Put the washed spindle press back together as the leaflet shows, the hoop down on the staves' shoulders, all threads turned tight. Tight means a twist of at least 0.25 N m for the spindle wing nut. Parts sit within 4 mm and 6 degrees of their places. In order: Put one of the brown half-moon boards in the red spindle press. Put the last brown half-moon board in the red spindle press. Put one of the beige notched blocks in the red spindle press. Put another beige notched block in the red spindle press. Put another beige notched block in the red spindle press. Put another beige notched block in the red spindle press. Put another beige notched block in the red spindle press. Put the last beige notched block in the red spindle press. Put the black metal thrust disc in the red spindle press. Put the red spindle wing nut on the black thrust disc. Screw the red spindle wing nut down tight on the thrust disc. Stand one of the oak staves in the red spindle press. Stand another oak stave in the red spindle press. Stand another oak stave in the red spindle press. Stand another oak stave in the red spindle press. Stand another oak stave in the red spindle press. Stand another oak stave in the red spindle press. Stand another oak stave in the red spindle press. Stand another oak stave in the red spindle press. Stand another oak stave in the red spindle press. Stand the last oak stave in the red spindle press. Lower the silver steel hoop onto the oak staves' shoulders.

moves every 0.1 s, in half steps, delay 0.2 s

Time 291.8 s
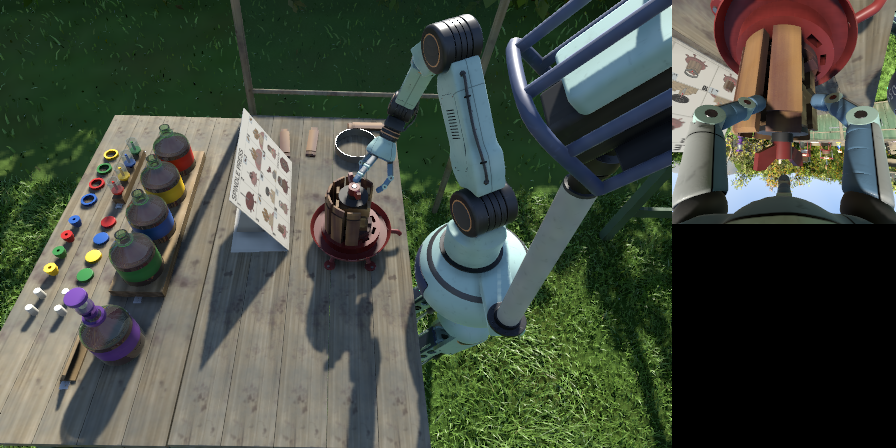C552 R534738476462579451550473418108t500468647i534524648m402557627e568616462

R505496504
R508490511
R512480517502498501500
R513472520505492503500i501499500
R507462517512480508500i502499500
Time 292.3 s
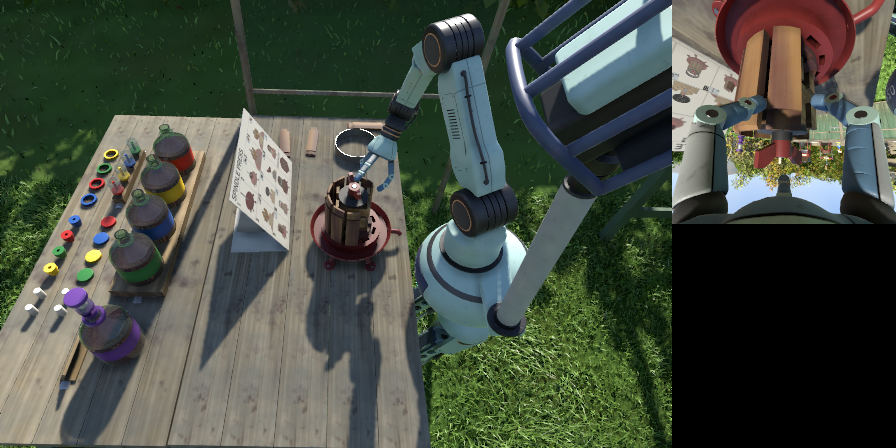C552 R535737477462579451550473418108t500469647i534524648m402557627e568616462

R497454510518466513500
R486452502526448519500i502499499
R476454495533434525500
R470454492533426527500
R469456490533422527500
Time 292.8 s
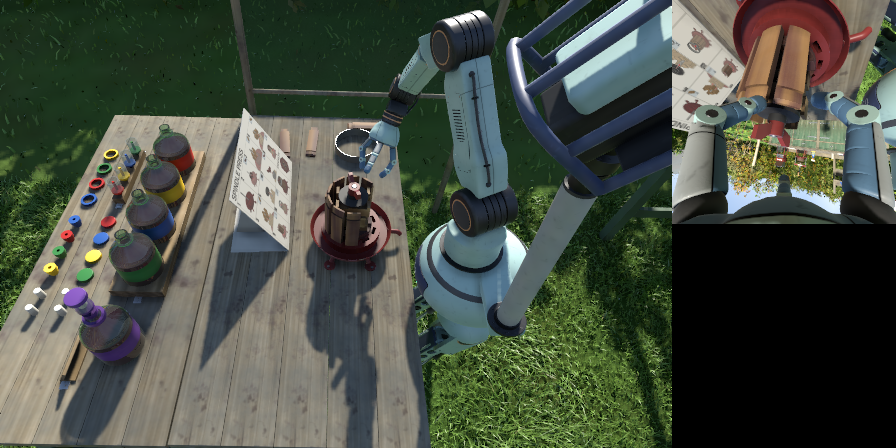C552 R535727481467582453572490431109t500469647i536522647m402557627e570610454

R472462489532420526500
R477468489530418526500
R484474488525416526500
R488482488522416524500
R491486487520416523500
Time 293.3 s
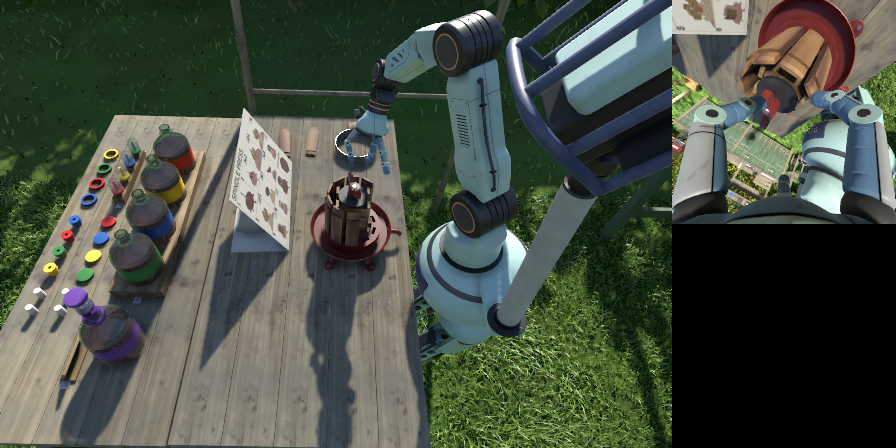C552 R528716478478589460597524500109t500469647i537522647m402557627e569605442

R492488485517414524500
R494488486514414522500
R494490486513414520500
R488494483512412521500
R485498477507412521500
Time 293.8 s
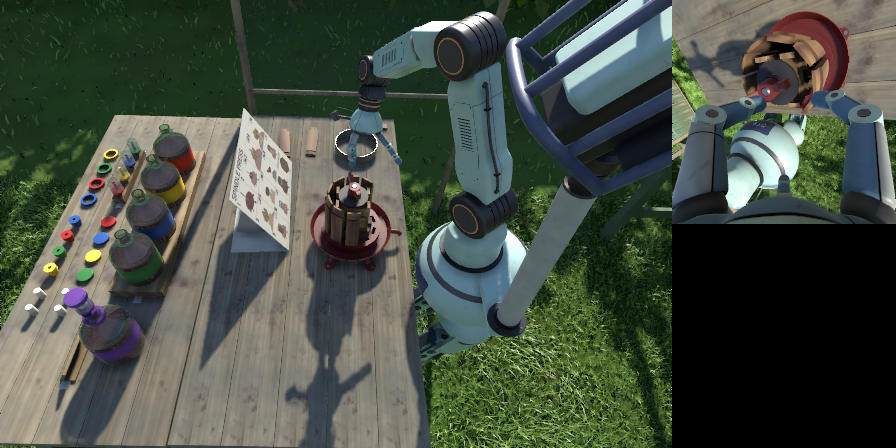C552 R526712474490593464558535573109t500469647i537522647m402557627e569603437

R481506471504412520500
R478512467502416519500
R476514466500422518500
R479514470497434514500
R485512477497452512500
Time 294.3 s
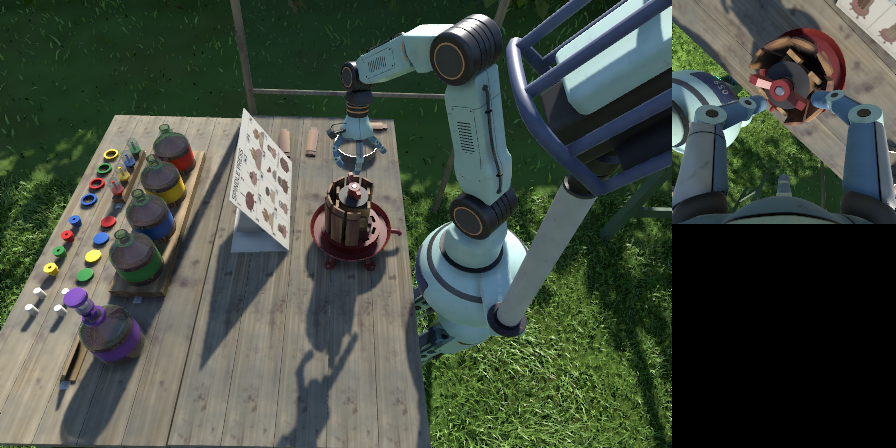C552 R522712467501594467478532592109t500469647i537522647m402557627e566603433

R491508487498470508500
R496502494500486504500
R499500497500496500500
hold
hold
